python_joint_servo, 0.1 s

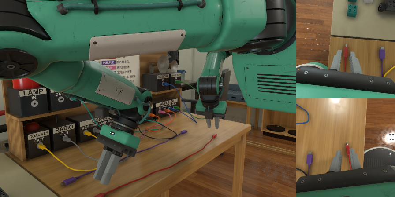R joints 86 24 -121 130 -111 98 8, 356 -175 58, 12 -49 -86, -97 -24 0, 22. L joints 81 68 -118 136 -130 98 -19, 350 401 59, 3 51 -86, 100 -9 -1, 22. Torso joints 661. Base. Camera -100 724 359, 66 -72 -19, -74 -68 0
right.servo_j([1.496, 0.414, -2.114, 2.272, -1.944, 1.719, 0.138])
right.gripper.move(0.022)
left.servo_j([1.415, 1.192, -2.064, 2.369, -2.274, 1.702, -0.340])
left.gripper.move(0.022)
torso.move(0.661)
base.move(0.000, 0.000, 0.000)

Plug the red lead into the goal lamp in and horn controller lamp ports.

right.servo_j([1.488, 0.419, -2.124, 2.267, -1.959, 1.713, 0.134])
left.servo_j([1.405, 1.185, -2.061, 2.351, -2.265, 1.696, -0.322])
